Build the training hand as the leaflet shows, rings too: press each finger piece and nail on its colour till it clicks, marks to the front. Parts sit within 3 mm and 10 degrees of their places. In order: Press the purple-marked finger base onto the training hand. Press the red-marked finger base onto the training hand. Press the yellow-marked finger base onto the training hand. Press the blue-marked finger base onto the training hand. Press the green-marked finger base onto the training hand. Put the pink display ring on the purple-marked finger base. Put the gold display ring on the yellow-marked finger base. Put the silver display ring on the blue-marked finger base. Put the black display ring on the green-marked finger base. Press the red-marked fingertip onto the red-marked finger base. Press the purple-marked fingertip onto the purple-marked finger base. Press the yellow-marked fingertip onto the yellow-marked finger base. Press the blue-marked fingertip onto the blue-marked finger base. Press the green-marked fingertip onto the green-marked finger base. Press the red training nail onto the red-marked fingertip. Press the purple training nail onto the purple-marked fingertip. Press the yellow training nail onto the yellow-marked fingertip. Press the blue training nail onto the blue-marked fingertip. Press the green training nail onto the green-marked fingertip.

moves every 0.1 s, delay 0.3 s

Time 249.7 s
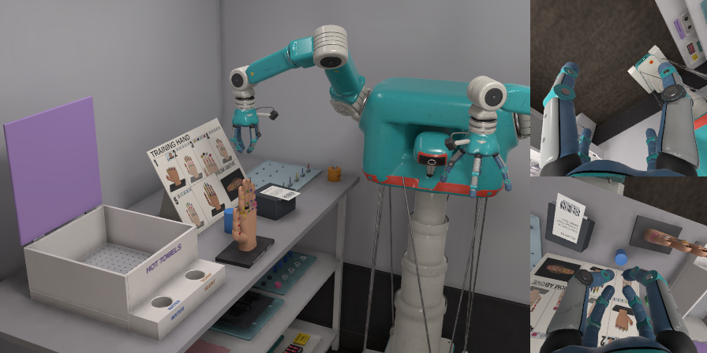C521 R489663733501600500417501444021t500483623i517500623m500517623r483500623e547580698 L627645615501600501406500535126t500573623i573500623m500427623r427500623e696606633

R500506556e469492534
R500505556e470494537
R500505556e470497538
R500505555501501500500e472500539
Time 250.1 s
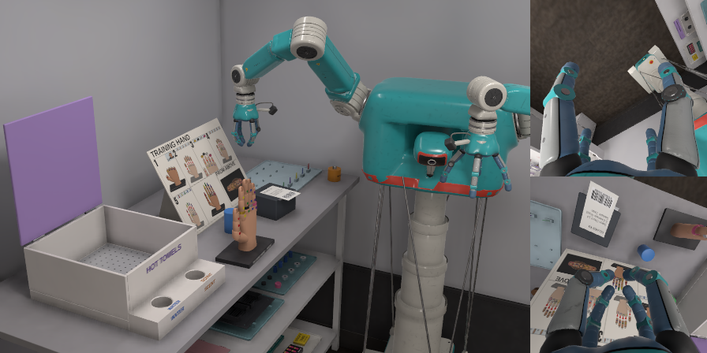C521 R488666757501600499417500444021t500483623i517500623m500517623r483500623e533576710 L627645615501600501406500535126t500573623i573500623m500427623r427500623e696607633

R500505555
R502506556
R504506555500500501500
R509506554
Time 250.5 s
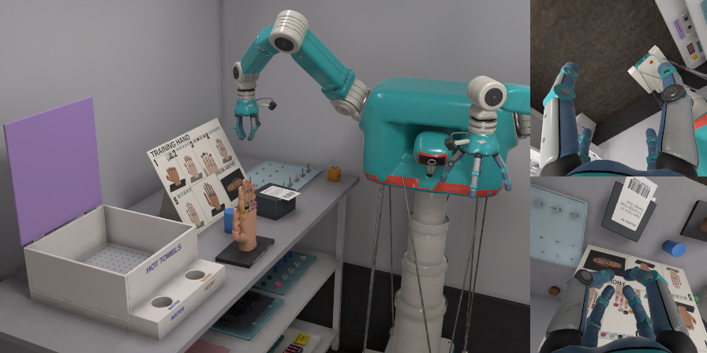C521 R488668781501600500417501444021t500483623i517500623m500517623r483500623e520574727 L627645615501600501406500535126t500573623i573500623m500427623r427500623e696606633

R514507553
R519507551501501501500
R524507548e492509539
R531507545
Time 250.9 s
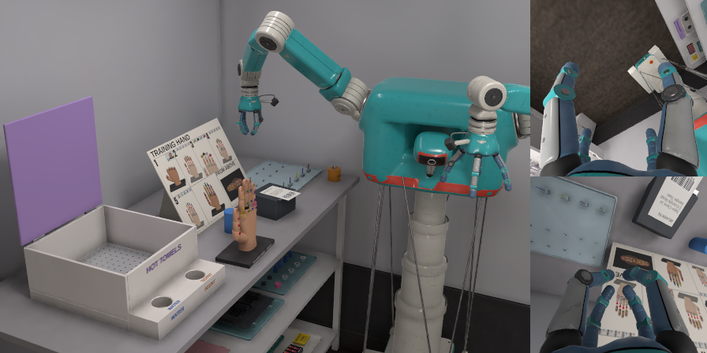C521 R491672805501600499417500444021t500483623i517500623m500517623r483500623e510577745 L627645615501600501406500535126t500573623i573500623m500427623r427500623e696606633

R535508542
R539508538
R541508535
R543508534
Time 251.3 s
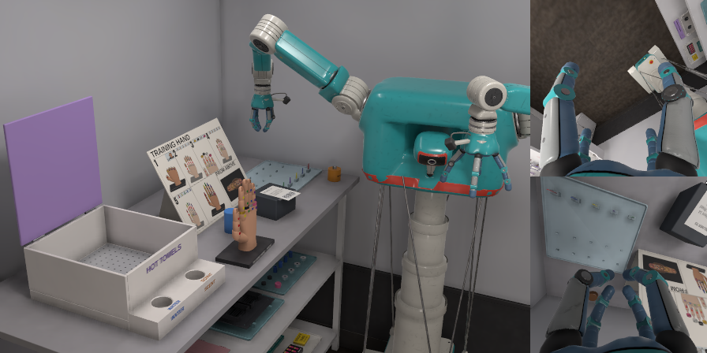C521 R503675826500600500417500445021t500483623i517500623m500517623r483500623e506582762 L627645615501600501406500535126t500573623i573500623m500427623r427500623e696606633

R544509533
R544512532
R542517531
R538525528500501500500
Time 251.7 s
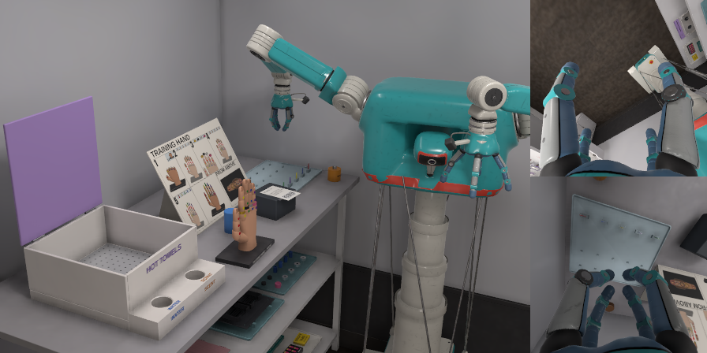C521 R519678839500600500417500445021t500483623i517500623m500517623r483500623e503591777 L627645615501600501406500535126t500573623i573500623m500427623r427500623e696606633

R534533524
R527540519
R519543514
R511540508501500501500
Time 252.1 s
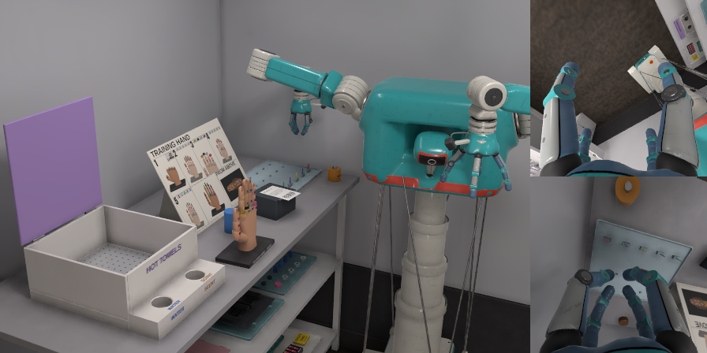C521 R537686852500600499416500445021t500483623i517500623m500517623r483500623e501612793 L627645615501600501406500535126t500573623i573500623m500427623r427500623e696606633

R505534504
R502524501
R501516500
R500508500
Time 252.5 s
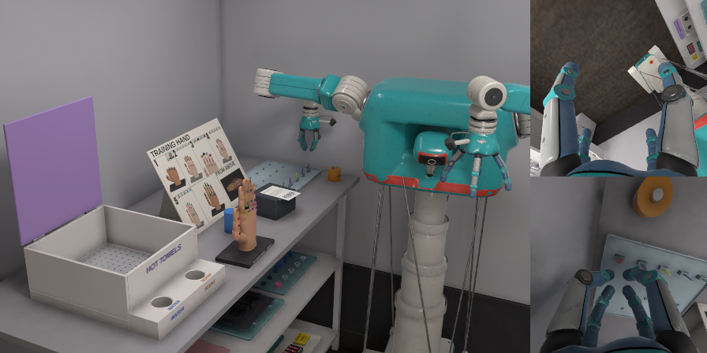C521 R546706859500600500416500445021t500483623i517500623m500517623r483500623e505629802 L627645615501600500406500535126t500573623i573500623m500427623r427500623e696606633

hold
hold
hold
hold
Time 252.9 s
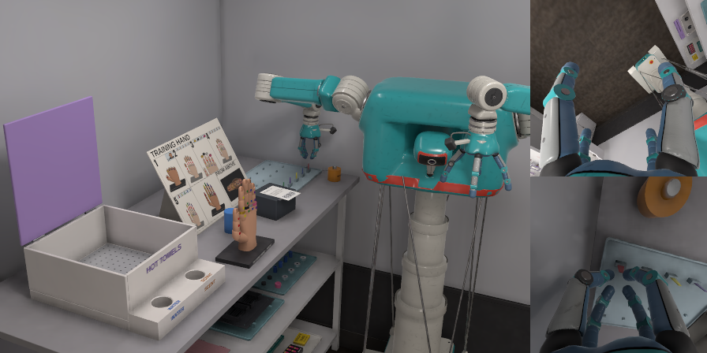C521 R546712859500600500416500445021t500483623i517500623m500517623r483500623e507634804 L627645615501600500406500535126t500573623i573500623m500427623r427500623e696606633

R500505499t500502500i497500499m500497499r504500499
R499511497t500506498i490500496m500491496r510500496
R499514497t500503499i495500498m500496498r505500498
R500515499t500500501i501500501m500501501r499500501
R500512500t500498501
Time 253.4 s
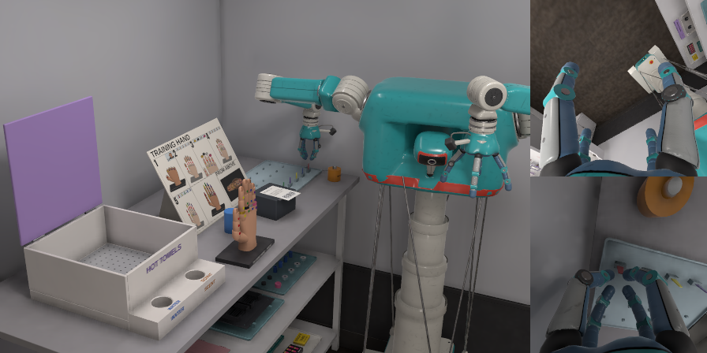C521 R546714859500600500416500445019t500484623i516500623m500516623r484500623e507634804 L627645615501600500406500535126t500573623i573500623m500427623r427500623e696606633

R500508500t500498501r496500502
hold
hold
hold
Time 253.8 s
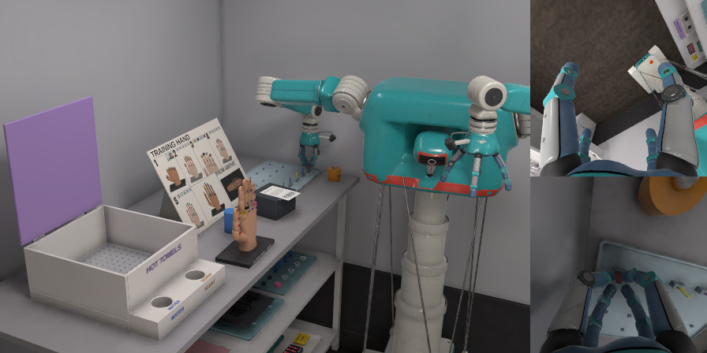C521 R546720858500600500416500445016t500485623i514500623m500515623r486500623e507637804 L627645615501600500406500535126t500573623i573500623m500427623r427500623e696606633

hold
hold
R499499501
hold
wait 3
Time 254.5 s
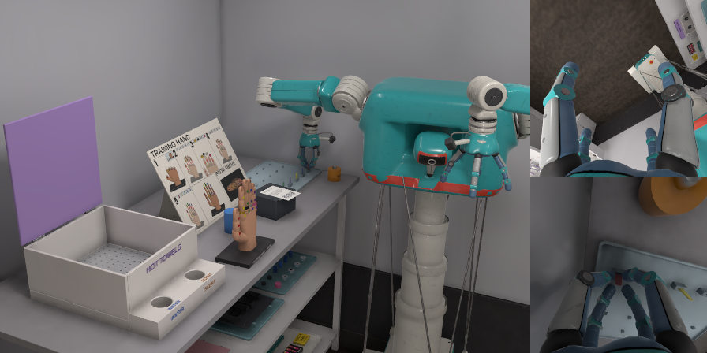C521 R546720858500600500416500445017t500484623i515500623m500515623r485500623e507637804 L627645615501600500406500535126t500573623i573500623m500427623r427500623e696606633

hold
R500500499
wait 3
Rt500505500i495500500m500495500r505500500
hold
Rt500505500i495500500m500495500r506500500
Rt500505500i494500500m500495500r506500500
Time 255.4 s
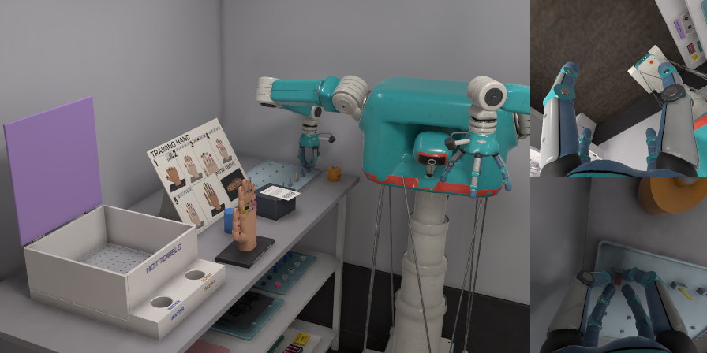C521 R546721858500600500416500445017t500484623i515500623m500515623r485500623e507637804 L627645615501600500406500535126t500573623i573500623m500427623r427500623e696606633

Rt500505500i494500500m500495500r506500500
Rt500501500i494500500m500495500r506500500
Rt500501499i495500499m500498499r505500499
Rt500505497i494500496m500493496r507500496
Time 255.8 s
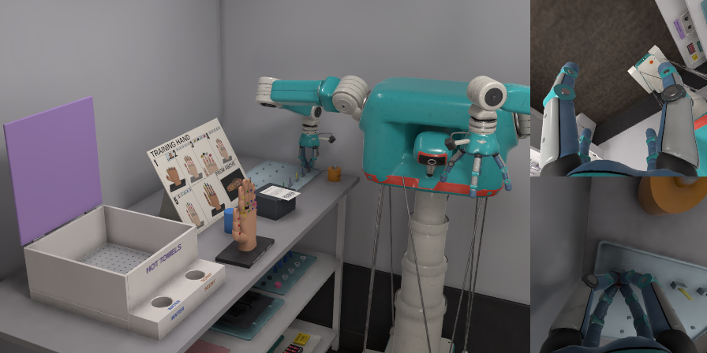C521 R546721858500600500416500445007t500490623i510500624m500511623r490500624e507637804 L627645615501600500406500535126t500573623i573500623m500427623r427500623e696606633

Rt500510495i490500493m500488493r511500493
hold
R500495501t500508496
R500488501
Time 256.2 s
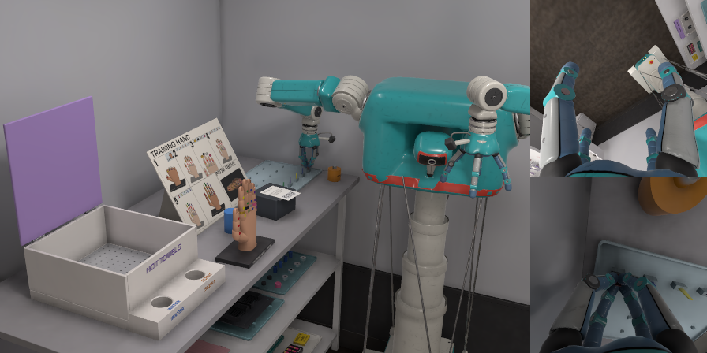C521 R546721858500600500416500445006t500490624i507500624m500509624r493500625e507637804 L627645615501600500406500535126t500573623i573500623m500427623r427500623e696606633

R500478500i492500495
R500470500
R490467498
R473469495
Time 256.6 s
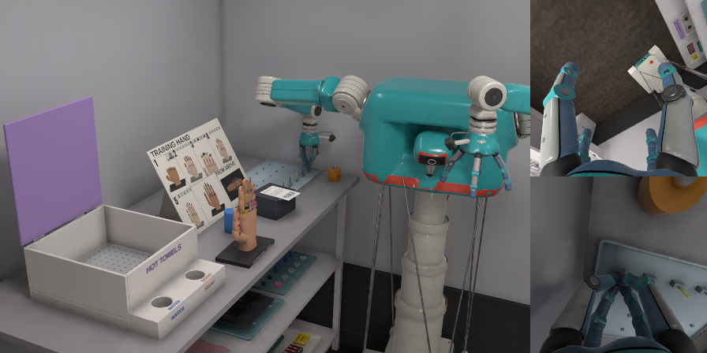C521 R546719858500600500416500445004t500491623i506500623m500509624r493500624e507636804 L627645615501600500406500535126t500573623i573500623m500427623r427500623e696606633

R461473488
R457475482
R457476476500499501500
R460475473
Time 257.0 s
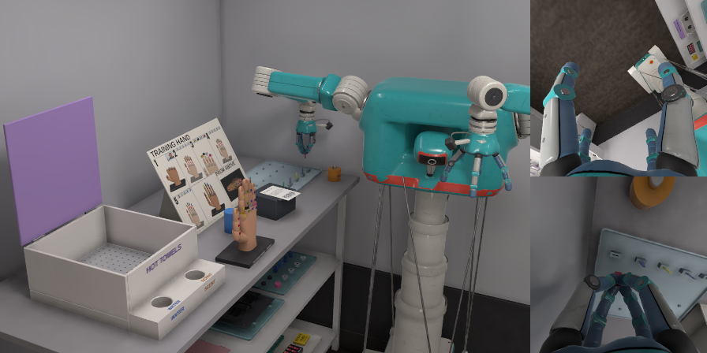C521 R540706857499600500416500445004t500491623i506500623m500509623r493500624e504626800 L627645615501600500406500535126t500573623i573500623m500427623r427500623e696606633

R462475470500499501500e501456469
R462475469
R464474468500499501500
R465474466
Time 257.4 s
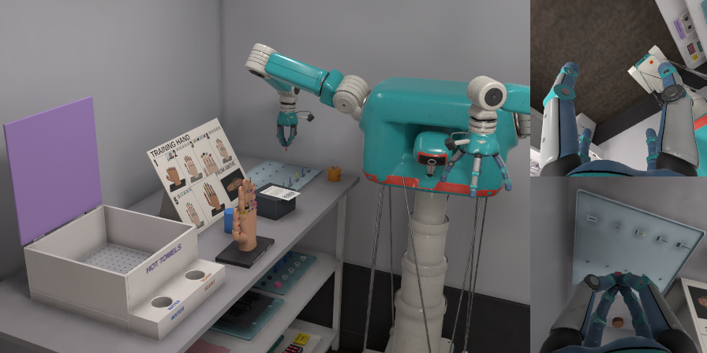C521 R522695847499600501417499444004t500491623i507500623m500509623r493500624e501605788 L627645615501600500406500535126t500573623i573500623m500427623r427500623e696606633

R467476464501500501500i492499496r510499494
R469477461501499501500
R474478458500499502500
R477479455
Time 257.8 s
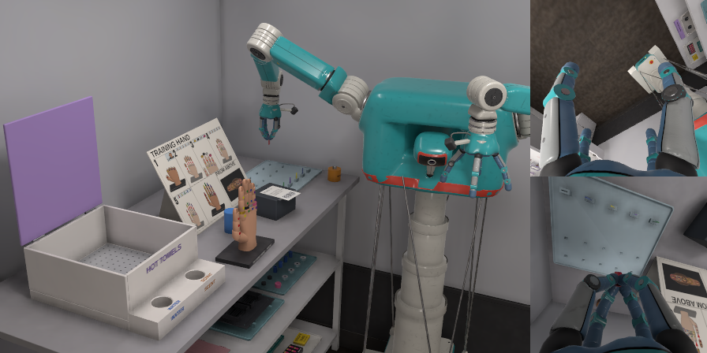C521 R506685832497600501418498443004t500491623i507500623m500508623r493500624e504588773 L627645615501600500406500535126t500573623i573500623m500427623r427500623e696607633

R481482452500499501500
R485484450500499501500
R489486449500499501500
R493488448500499501500
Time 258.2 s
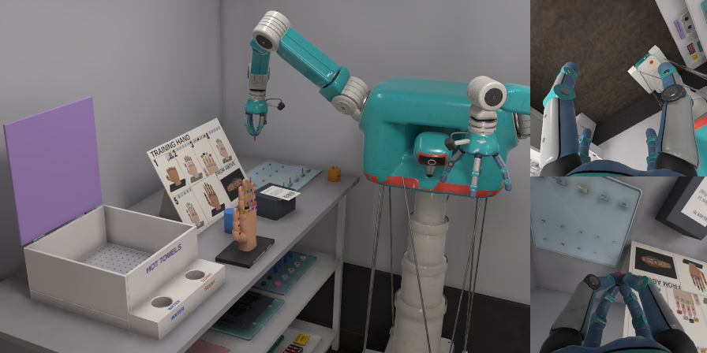C521 R493676814495600503418497443004t500491623i507500623m500508623r493500623e509578756 L627645615501600500406500535126t500573623i573500623m500427623r427500623e696607633

R497490447500499502500i493499496m501489493r511499493e525491458
R499491447500499502500e528493459
R499491447500499501500e529498459
R499491447500499501500e530502459
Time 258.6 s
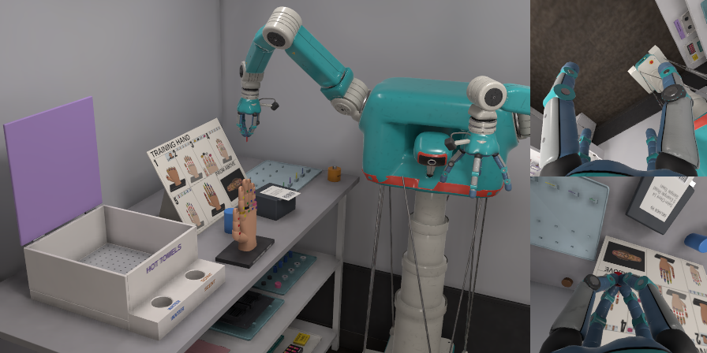C521 R488670791493600504419497442004t500491623i507500623m500508623r493500623e517573736 L627645615501600500406500535126t500573623i573500623m500427623r427500623e696607633

R500491446500499501500e532505460
R500491446500499501500i493499497m501489495r510499494e533507462
R500491446500499501500i493499497m501489495r510499494e534510465
R499492447i493499497m501489495r510499494e534512469
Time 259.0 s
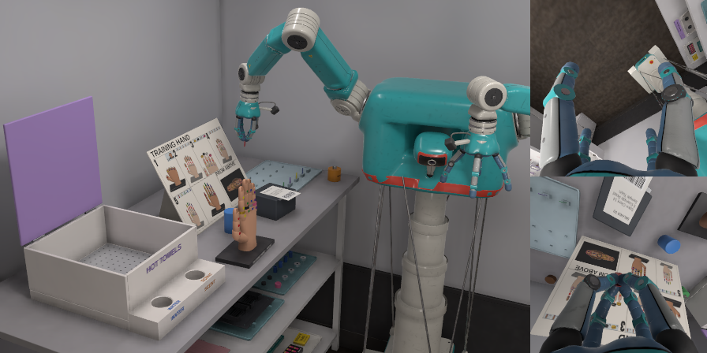C521 R487667767490599505420495440003t500491623i507500623m500508623r494500623e530572718 L627645615501600500406500535126t500573623i573500623m500427623r427500623e696607633

R499492447500499501500i493499496m501489494r510499494e533514473
R500491447500499501500i493499496m501489494r510499494e532515475
R500491446500499501500i493499496m501489494r510499494e530515479
R499491447500499501500i493499496m501489494r510499494e526513484
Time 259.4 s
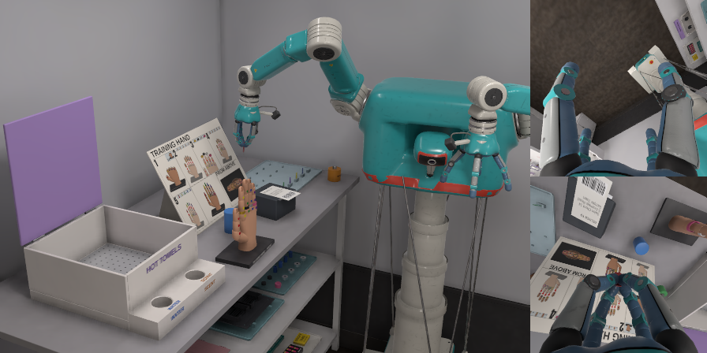C521 R487664743489599506421494439003t500491623i507500623m500508623r493500623e545577702 L627645615501600500406500535126t500573623i573500623m500427623r427500623e696607633

R499491447500499501500i493499496m501489494r510499494e521504493
R500491447i493499496m501489494r510499494e515494502
R500491447500500501500t500508495i493499496m501489494r510499494e509490507
R499491447i493499496m501489494r510499494e505495504
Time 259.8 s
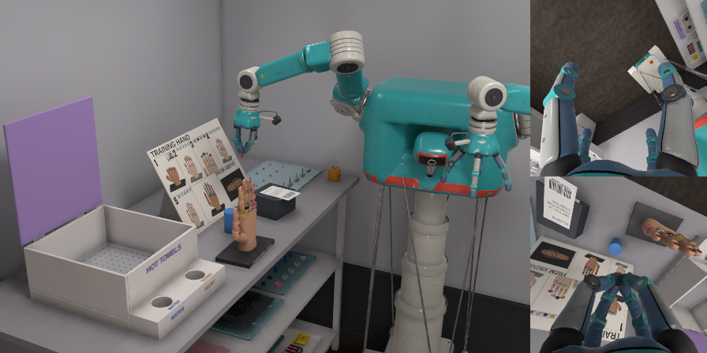C521 R487660720487599506422494438003t500491623i507500623m500508623r493500623e559583693 L627645615501600500406500535126t500573623i573500623m500427623r427500623e696607633

R499494447500499501500i493499496m501489494r510499494e501500500
R499499449500499501500i493499496m501489494r510499494e497505496
R500512459i493499496m501489494r510499494e494512491
R500532477i493499496m501489494r510499494e493518488
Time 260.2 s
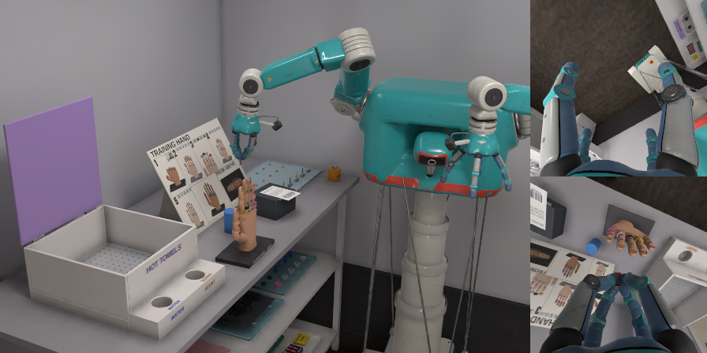C521 R486658699486599507422493438003t500492623i507500623m500508623r493500623e564581694 L627645615501600500406500535126t500573623i573500623m500427623r427500623e696607633

R500541491i493499496m502489494r510499494e492519489
R500537499i493499496m502489493r510499494e493516492
R500527502i493499496m502489493r510499494
R500518502i493499496m502489494r510499494
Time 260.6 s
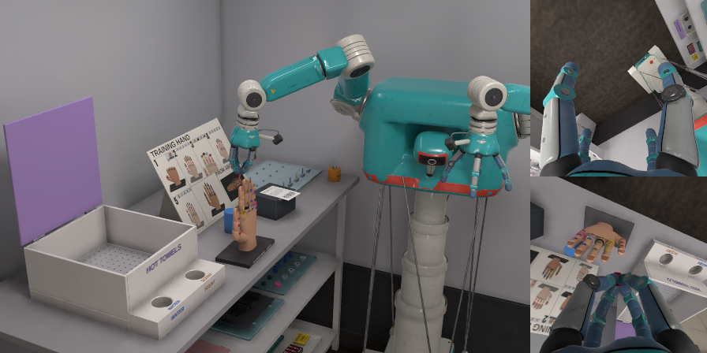C521 R486661679484598508423493437003t500492623i507500623m500508623r493500623e562586690 L627645615501600500406500535126t500573623i573500623m500427623r427500623e696606633

R500510501i493499496m502489494r510499494
Ri493499496m502489494r510498494e502506496
Ri493499496m502489494r510498494
R501499501i493499496m502489494r510498494
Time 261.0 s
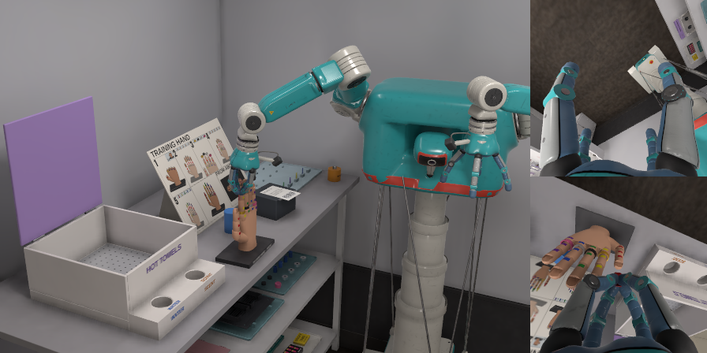C521 R486677678484599507423492437003t500492623i507500623m500508623r493500623e559592687 L627645615501600500406500535126t500573623i573500623m500427623r427500623e696607633

Ri493499496m502489494r510498494
Ri493499496m502489494r510498494
Ri493499496m502489494r510498494
Ri493499496m502489494r510498494
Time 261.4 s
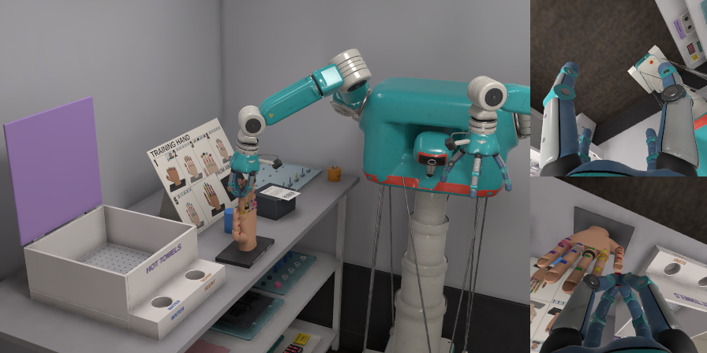C521 R486678678484599507423492437003t500492623i507500623m500508623r493500623e559594686 L627645615501600500406500535126t500573623i573500623m500427623r427500623e696606633

Ri493499496m502489494r510498494
Ri493499496m502489494r510498494
Ri493499496m502489494r510498494
Ri493499496m502489494r510498494
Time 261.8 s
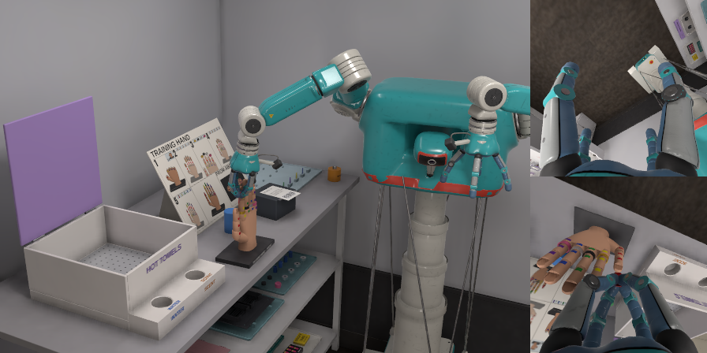C521 R486678678484599507423492437003t500492623i507500623m500508623r493500623e559594686 L627645615501600500406500535126t500573623i573500623m500427623r427500623e696606633

Ri493499496m502489494r510498494
Ri493499496m502489494r510498494
Ri493499496m502489494r510498494
Ri493499496m502489494r510498494
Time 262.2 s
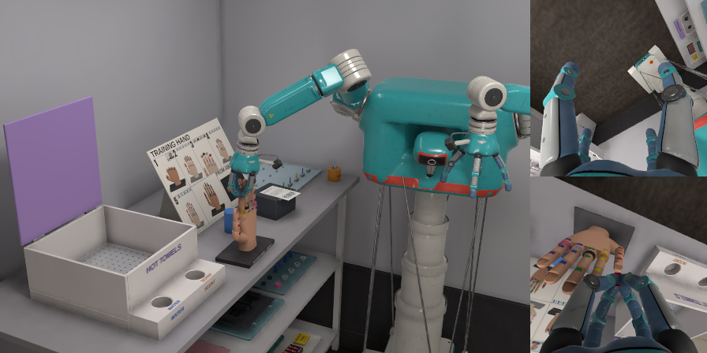C521 R486678678484599507423492437003t500492623i507500623m500508623r493500623e559594686 L627645615501600500406500535126t500573623i573500623m500427623r427500623e696606633

R500498501i493499497m502489494r510498495
Ri493499497m502489494r510498495
Ri493499496m502489494r510498494
Ri492499496m502489494r510498494
Ri492499496m502489494r510498494
Ri493499496m502489494r510498494
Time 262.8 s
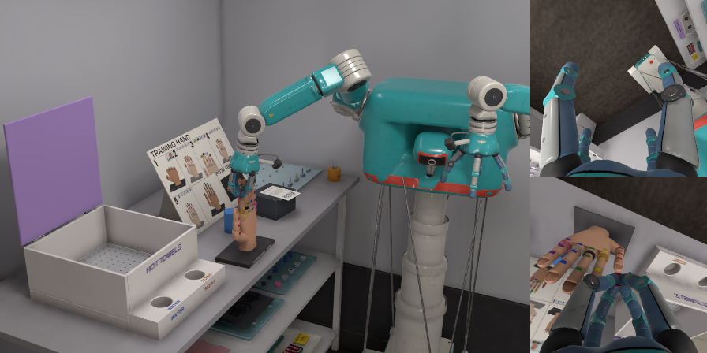C521 R486678678484599507423492437003t500492623i507500623m500508623r493500623e559594686 L627645615501600500406500535126t500573623i573500623m500427623r427500623e696606633

R500500502500501501500t501508496i493499496m502489494r510498494e499498501
R500502502499503502500t501508496i492499496m502489494r510498494e498497502
R500502501498504502500t501508496i492499496m502489494r510498494
R500502501498503501500t501508496i492499496m502489494r510498495
R500502501498503502500t501508496i492499496m502489494r510498495
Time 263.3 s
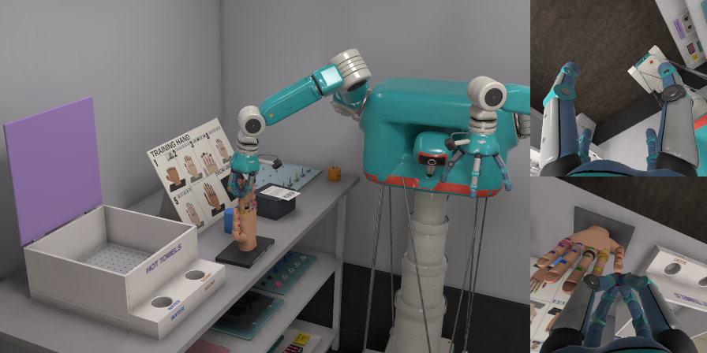C521 R486678678484598507422492437003t500492623i507500623m500508623r493500623e559593687 L627645615501600500406500535126t500573623i573500623m500427623r427500623e696606633

R500503501499503502500t501508496i492499496m502489494r510498495
R501503501499502501500t501508496i492499496m502489494r510498494
R501503501i492499496m502489494r510498494
R500503501i492499496m502489494r510498494
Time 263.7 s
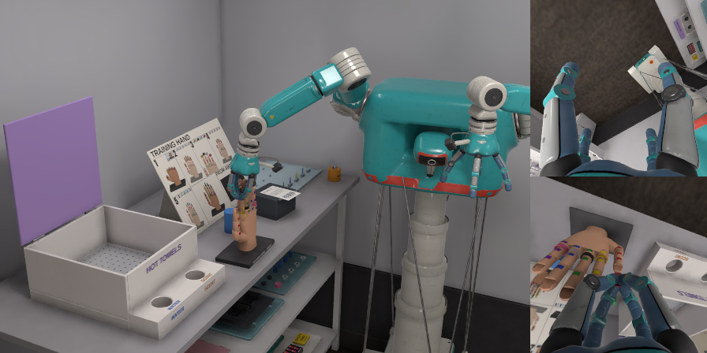C521 R485680678482598506419488442003t500492623i507500623m500508623r493500623e559593687 L627645615501600501406500535126t500573623i573500623m500427623r427500623e696606633

R500503501t501508495i492499495m502489494r510498494
R500503501t501508495i492499495m502489494r510498494
R499503501t501508495i493499496m502489494r510498494
R498502502i493499496m502489494r510498494
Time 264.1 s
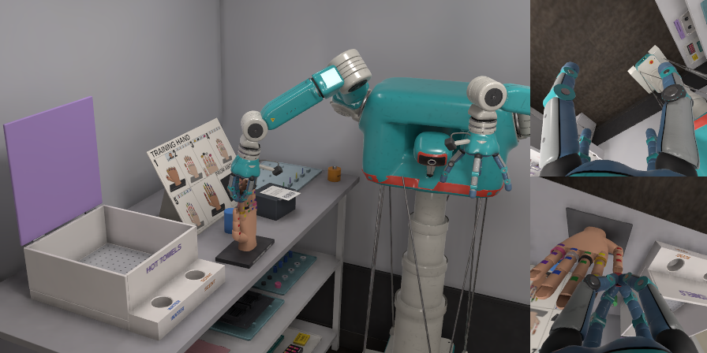C521 R486682678481598505419487443003t500492623i507500623m500508623r493500623e559594686 L627645615501600500406500535126t500573623i573500623m500427623r427500623e696606633

R497502503t501508496i493499496m502489494r509498494e498505498
R497501503t501508496i493499496m502489494r509498494e499508496
R498501502t501508496i492499496m502489494r509498495e500508496
R499501501t501508496i493499496m502489494r510498495
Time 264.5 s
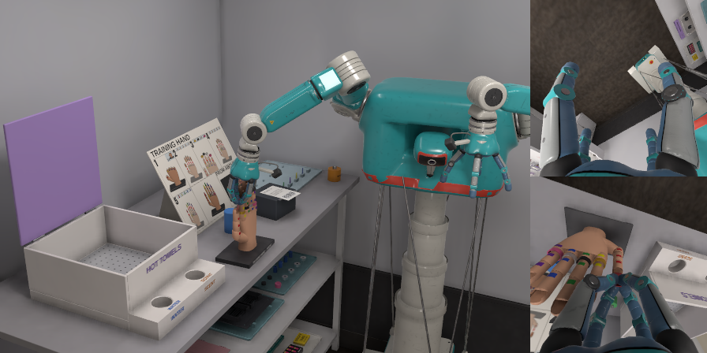C521 R485684678481598505419487443003t500492623i507500623m500508623r493500623e558595686 L627645615501600500406500535126t500573623i573500623m500427623r427500623e696606633

R500501501t501508496i493499497m502489495r510498495
R500501501i493499496m502489494r510498494
R500501501i492499496m502489494r510498494e501506497
R500501501t501508496i492499496m502489494r510498495e502507497
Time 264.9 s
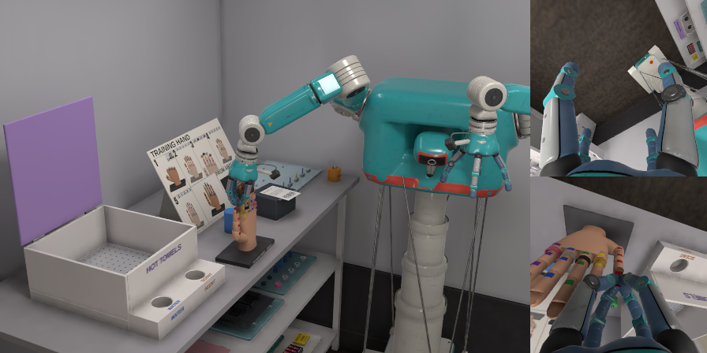C521 R484685679481598505419487443003t500492623i507500623m500508623r493500623e558598685 L627645615501600500406500535126t500573623i573500623m500427623r427500623e696606633

R500501501i493499496m503489494r510498494
R499500502499500498500t501508496i493499496m503489494r510498495
R499499502499500497500t501508495i492499496m503489494r510497494e494502500
R499500502498500496500t501508495i492499496m503489494r510497494e494504499
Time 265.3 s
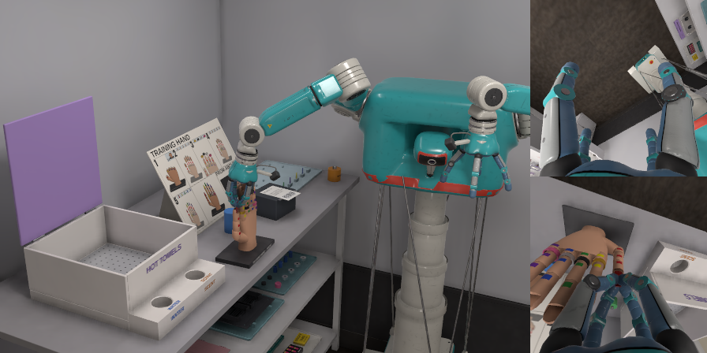C521 R484686679481598505419487443003t500492623i507500623m500508623r493500623e559599684 L627645615501600500406500535126t500573623i573500623m500427623r427500623e696607633

R499500501498500496500t501508495i493499496m503489494r510497494
R499499501t501508496i493499497m503489494r509497495
Rt501508496i493499497m503489494r509497495
Rt501508496i493499497m503489494r509497495
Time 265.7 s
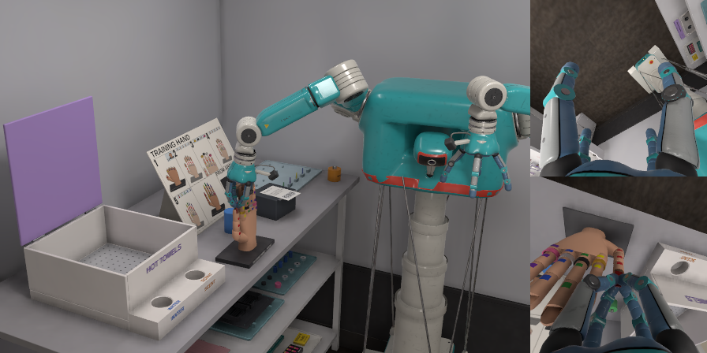C521 R484686679485599504418489444003t500492623i507500623m500508623r493500623e557600684 L627645615501600500406500535126t500573623i573500623m500427623r427500623e696606633

Rt501508496i492499496m503489494r509497495
Rt501508496i493499496m503489494r509497495e501504498
R500500501t501508496i493499496m503489494r509497495
R500501501500500499500t501509496i493499496m503489494r509497495e500507497
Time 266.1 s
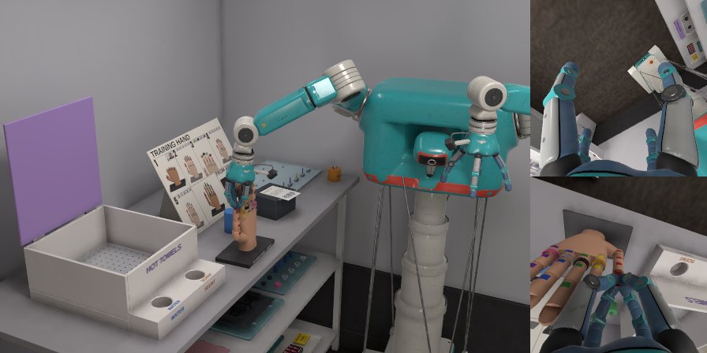C521 R483686679487599503418491444003t500491623i507500623m500508623r493500623e556600684 L627645615501600500406500535126t500573623i573500623m500427623r427500623e696606633

Rt501508496i493499496m503489494r509497495e501508497
R500500501t501508495i493499496m503489494r509497494e502508497
R500501501t501508495i493499496m503489494r509497494e502508497
Ri493499497m503489494r509497495e502507497
